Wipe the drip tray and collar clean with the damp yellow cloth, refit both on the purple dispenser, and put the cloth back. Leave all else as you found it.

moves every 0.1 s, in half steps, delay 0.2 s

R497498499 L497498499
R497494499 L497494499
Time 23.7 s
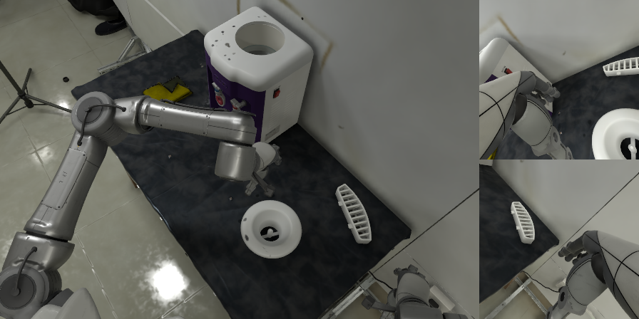C559 R592728292500600500557500582104t509490633i525612635m507613635r489613631e577683184 L516710363500600500443500418104t509510633i525388635m506387635r489387631e420665375

R497486499e502494506 L497486499e502492499
R497474499e502482506 L496476500e503480501
R497464499e502470506 L496466500e503468501
R496456500e502464506 L497456499e502462499
R496450500e502466506 L497450499e504460499
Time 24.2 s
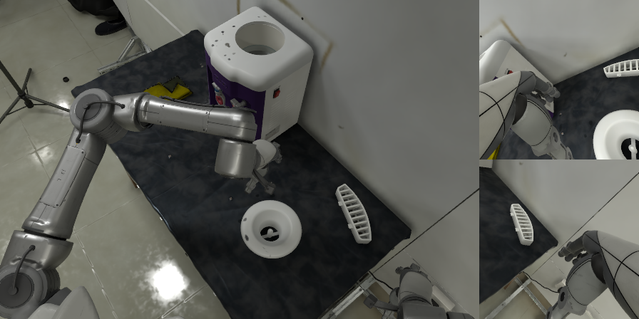C559 R593723292500600500557500582104t509490633i525612635m507613635r489613631e577678184 L516705364500600500443500418104t509510633i525388635m506387635r489387631e420660375

R497448499e502464506 L497450499e504458499
R497454499e502464506 L497454499e502460499
R497460499e502468506 L496462500e503466501
R497462499e502466506 L496462501e503466501
R498458501e502464506 L498458501e504462500
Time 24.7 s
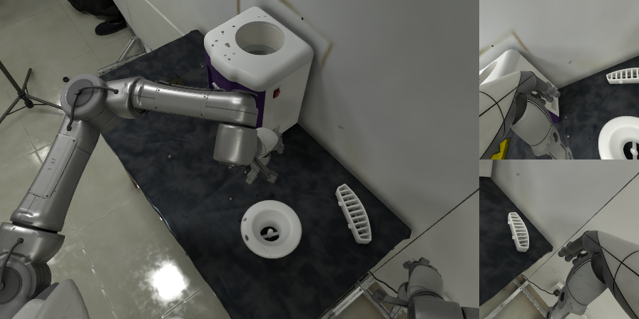C559 R592710292500600500557500582104t509490633i525612635m507613635r489613631e577667184 L516692363500600500443500418104t509510633i525388635m506387635r489387631e420649374

R497454499e502462506 L497456499e504460499
R497458499e501466504 L497458497e502464499
R497464499e502472506 L496464500e503470501
R497462499e504470505 L496464500e503466501
R496460500e502464506 L497460499e504462500
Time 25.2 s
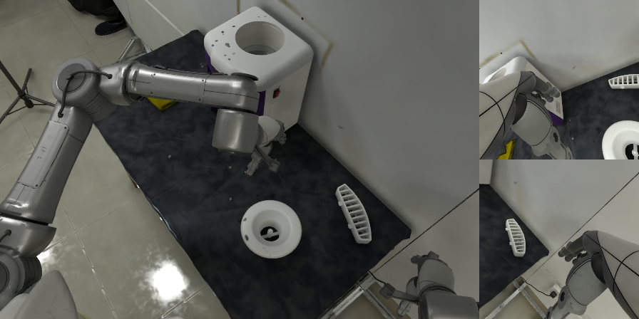C559 R593700292500600500557500582104t509490633i525612635m507613635r489613631e577656184 L516682364500600500443500418104t509510633i525388635m506387635r489387631e420638374

R496458500e502464506 L497458499e504462500
R497452499e502462506 L497454499e504460499
R497458499e502466506 L497458499e502464499
R497462499e502472506 L496462500e503468501
R497464499e504470505 L496464500e503466501
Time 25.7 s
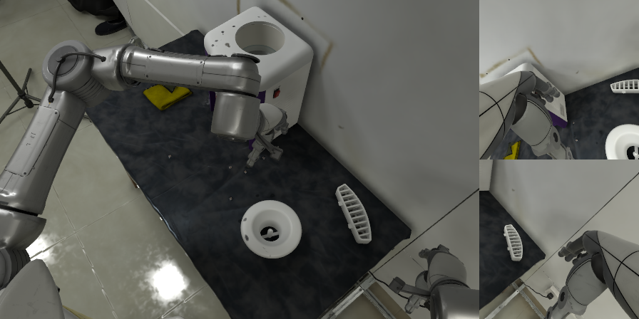C559 R593689292500600500557500582104t509490633i525612635m507613635r489613631e577645184 L516671363500600500443500418104t509510633i525388635m506387635r489387631e420627374

R497460499e502464506 L497462499e503462501
R496464500e502464506 L497464499e504464500
R496472500e502472506 L496472500e503474501
R497484499 L496486500e503488501
hold
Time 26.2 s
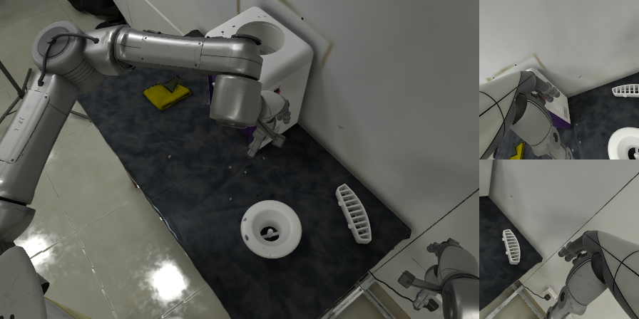C559 R592680292500600500557500582104t509490633i525612635m507613635r489613631e577635184 L516662363500600500443500418104t509510633i525388635m506387635r489387631e420617375

hold
hold
hold
hold
L497498497499500498500
L497504493492498497500
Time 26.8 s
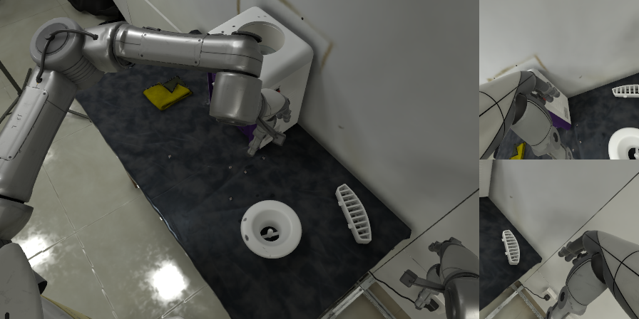C559 R593680292500600500557500582104t509490633i525612635m507613635r489613631e577634184 L516662364500600500443500418104t509510633i525388635m506387635r489387631e420617375

L493514483480494493500e490518508
L490522470466490486500e480532514
L488526455451486479500e467544520
L485526446436480476500e457554522
L482518438421472476500e449568523
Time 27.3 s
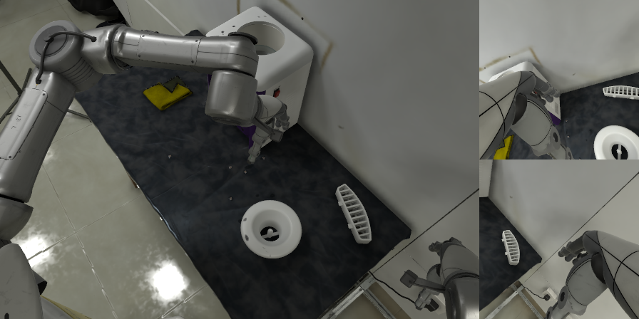C559 R593680292500600500557500582104t509490633i525612635m507613635r489613631e577634184 L516665357509598481448488416104t509510633i525388635m506387635r489387631e415623378

L478502434406462475500e435574522
L472482440392452477500e423584518
L468462457380444481500e410588512
L464444480368436488500e403588505
L459432510358430496500e393586496
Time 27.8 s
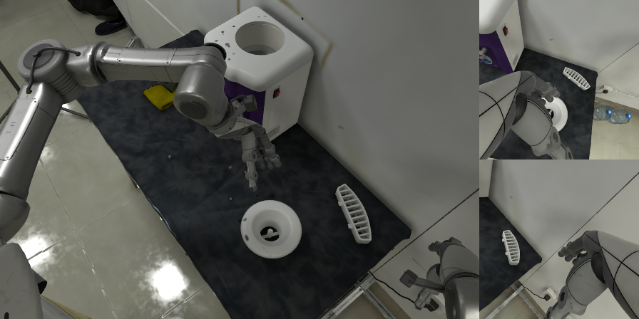C559 R593680292500600500557500582104t509490633i525612635m507613635r489613631e577634184 L512663338550540423470425441104t509510633i525388635m506387635r489387631e396642383

L452432547349428505500e386584485
L445442582342428509500e386582474
L435464612340430515500e384574464
L425494631339432517500e383560456
L418524639337434518500
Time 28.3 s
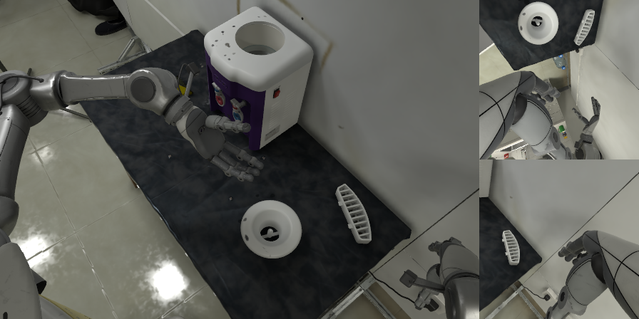C559 R593679292500600500557500582104t509490633i525612635m507613635r489613631e577634184 L502645352590466473480413545104t509510633i525388635m506387635r489387631e365660378

L409556633341436516500
L401582619345438517500
L399602597355438515500
L398614573366440515500
L399616549379442514500
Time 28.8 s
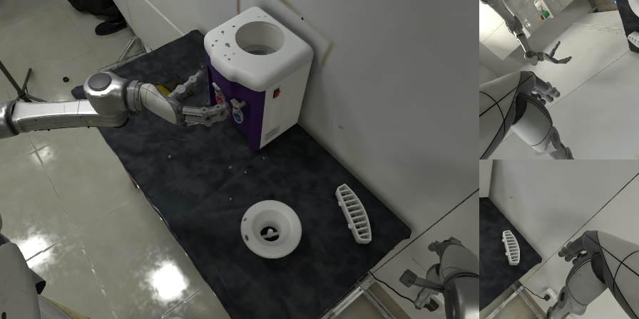C559 R592679292500600500557500582104t509490633i525612635m507613635r489613631e577634184 L478660390581516557441521578104t509510633i525388635m506387635r489387631e337666363

L403610526393444513500
L411600510406448512500
L424588498421456512500e465484471
L436572491438464512500e474484478
L450552488454470510500
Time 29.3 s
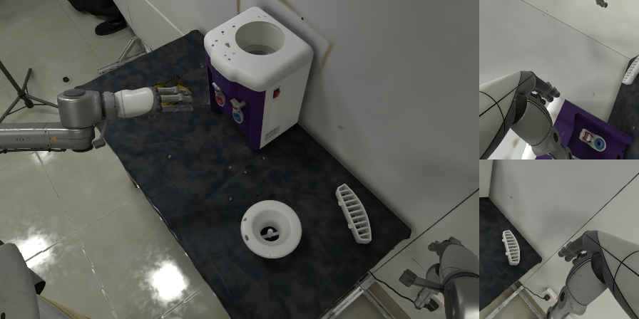C559 R592679292500600500557500582104t509490633i525612635m507613635r489613631e577634184 L452692399548580537416554493104t509510633i525388635m506387635r489387631e322662352

L466532490471480507500
L482516492486490503500
L492506497496496501500
hold
L499498498
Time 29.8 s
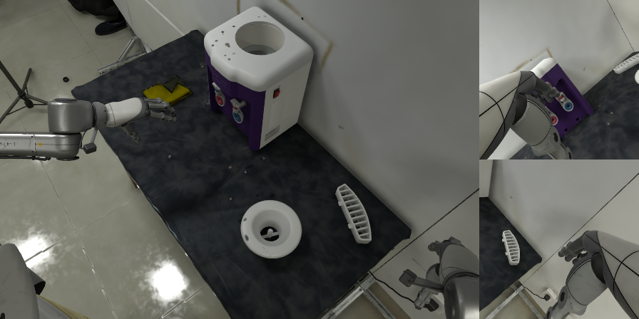C559 R592679292500600500557500582104t509490633i525612635m507613635r489613631e577634184 L442703396538591518418542461104t509510633i525388635m506387635r489387631e319660349

L499498498500500500500
hold
R496498500503502501500
R491500504505504507500
R487502510509508512500
R483502516513512516500
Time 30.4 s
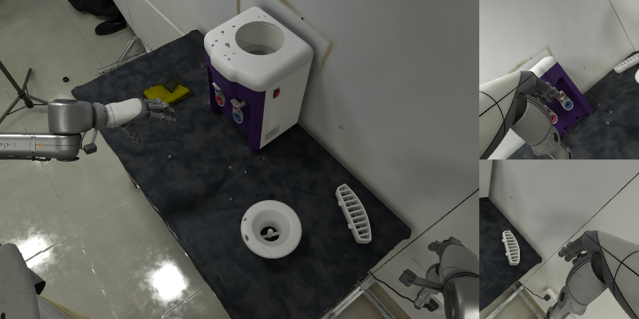C559 R592679292499600501558500582104t509490633i525612635m507613635r489613631e577634184 L442703396538591518418542461104t509510633i525388635m506387635r489387631e319660349

R476502520515516522500
R473502524519520527500
R470502527522524534500
R465498531525528542500e503518503
R464496534528532547500e502514506
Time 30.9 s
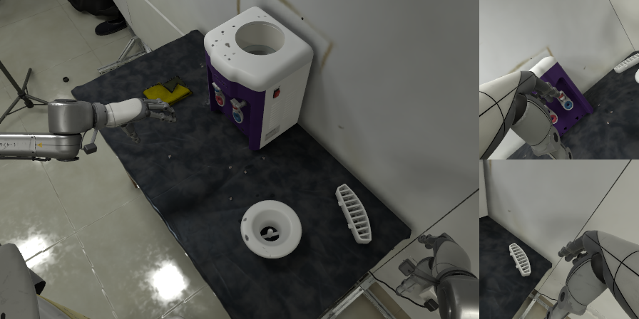C559 R584680300476595519571503571104t509490633i525612635m507613635r489613631e578638185 L442703396538591518418542461104t509510633i525388635m506387635r489387631e319660349

R463492536527534552500e503518507
R464488538528538558500e503524503
R467484537529542566500e503528501
R471482535528544575500e501530504
R477478535528546579500e503528501 L499498496
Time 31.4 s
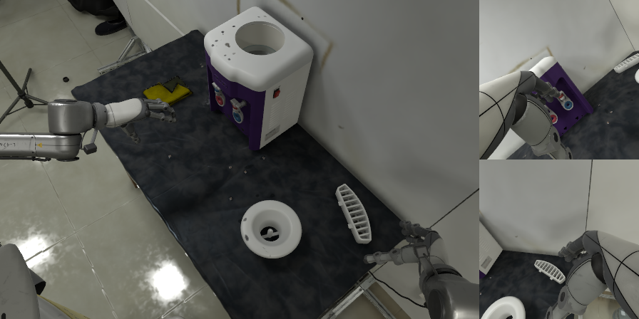C559 R574677311449569550583526549104t509490633i525612635m507613635r489613631e578643185 L442703396538591518418542461104t509510633i525388635m506387635r489387631e319660349

R485476532525548585500e501530504
R494476528524548592500e500534500
R504478522523550596500
R513482516521550601500
R520488512521548606500
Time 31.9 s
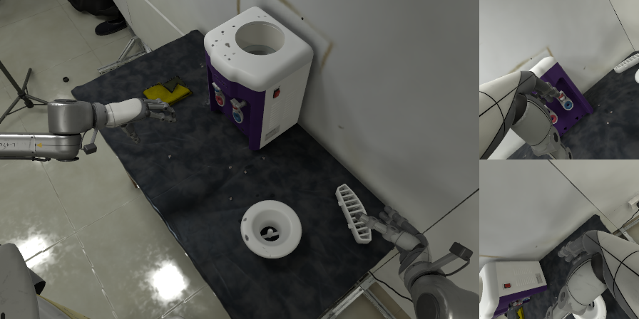C559 R571669322449508585557577527104t509490633i525612635m507613635r489613631e578650185 L442703396538591518418542461104t509510633i525388635m506387635r489387631e319660349

R529492508520548608500
R533500502519546611500e496538500
R535510497519544611500e494544496
R538518491519542613500e493540499
R538524487519540613500e492536497
